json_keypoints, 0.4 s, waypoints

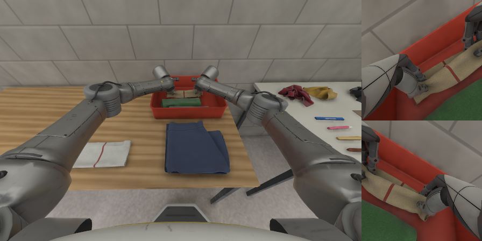R 876 -114 34, 2 14 -99, 100 2 2, 0, tips 18 48 131, 26 63 136, 5 63 136, -11 56 131. L 880 61 34, 2 -14 -99, -100 4 -3, 1, tips 16 -35 135, 25 -52 135, 9 -53 136, -11 -51 132. Base. Head 0 49. Camera 136 0 566, 66 0 -75, 0 -100 0
{"right": {"points": [872.9, -131.0, 152.5, 865.5, -114.3, 33.5, 885.5, -113.9, 34.0], "thumb": [18.3, 47.6, 131.3], "index": [25.8, 62.7, 136.0], "middle": [5.3, 62.9, 136.4], "ring": [-11.2, 56.3, 131.5]}, "left": {"points": [877.1, 77.4, 152.9, 869.2, 61.2, 33.8, 889.9, 60.3, 34.3], "thumb": [16.0, -35.5, 134.6], "index": [24.9, -52.3, 135.1], "middle": [8.8, -52.6, 135.8], "ring": [-11.3, -51.3, 131.7]}, "base": [0.0, 0.0, 0.000], "head": [0.001, 0.848]}

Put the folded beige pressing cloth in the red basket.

{"right": {"points": [878.3, -130.3, 143.1, 869.2, -113.6, 24.2, 889.2, -113.2, 24.4], "thumb": [20.4, 72.1, 118.9], "index": [21.5, 41.2, 126.7], "middle": [5.4, 49.7, 130.1], "ring": [-11.2, 55.0, 131.0]}, "left": {"points": [882.2, 76.8, 142.8, 872.7, 60.6, 23.9, 892.7, 59.8, 24.1], "thumb": [21.0, -72.9, 117.5], "index": [19.3, -32.7, 125.1], "middle": [4.9, -40.8, 129.0], "ring": [-11.3, -52.0, 131.6]}, "base": [0.0, -0.1, 0.000]}
